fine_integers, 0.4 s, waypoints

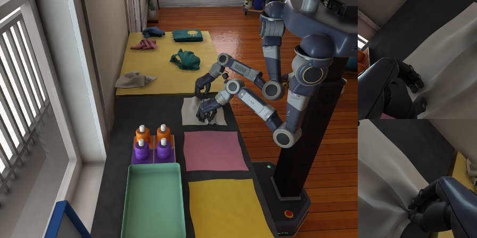R 395 -213 16, 2 0 -100, 99 15 2, 0, tips 18 42 124, 25 54 126, 6 51 124, -10 43 56, -22 42 51. L 398 -9 14, 2 0 -100, -99 15 -2, 16, tips 15 -32 122, 23 -64 124, 6 -62 123, -10 -40 63, -21 -39 56. Base. Camera 591 1098 848, -4 -80 -60, -100 5 0
39529,-21297,1565,20442,23658,139,0,1830,4192,12374,2467,5433,12597,641,5052,12443,-985,4255,5610,-2216,4199,5095,39826,-930,1356,-20449,23724,-219,1570,1542,-3237,12218,2302,-6434,12401,627,-6179,12309,-1004,-4004,6271,-2083,-3946,5632,0,0,0

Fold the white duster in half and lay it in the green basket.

39502,-21164,1243,20443,23733,93,0,1620,5398,11930,2233,4536,12270,599,4631,12219,-993,4261,5600,-2182,4188,5119,39881,-887,1208,-20444,23698,-241,3565,1454,-1943,12517,2406,-7081,12592,628,-7021,12561,-1011,-4004,6537,-2086,-3907,5906,4,1,-1
